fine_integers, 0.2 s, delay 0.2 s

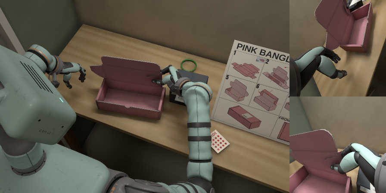R 546 -69 899, -12 85 -51, 98 19 9, 1, tips 12 24 104, 18 37 104, 3 38 105. L 429 195 882, -8 4 -100, -91 41 9, 36, tips 13 -15 105, 17 -64 106, 4 -64 105. Base. Camera -44 -327 1743, 49 26 -83, 40 -92 -5
54629,-6907,89908,-13904,-17659,-8865,122,1179,2380,10375,1767,3747,10388,320,3777,10512,42932,19543,88214,16744,-26012,-1138,3633,1254,-1507,10467,1745,-6402,10574,363,-6398,10545,0,0,0

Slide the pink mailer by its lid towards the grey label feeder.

54085,-6977,89797,-12353,-18493,-8241,454,1176,2222,10343,1756,3938,10399,303,3874,10514,42969,19539,88199,16740,-26009,-1145,3599,1264,-1504,10471,1745,-6330,10528,359,-6370,10546,9,-3,0
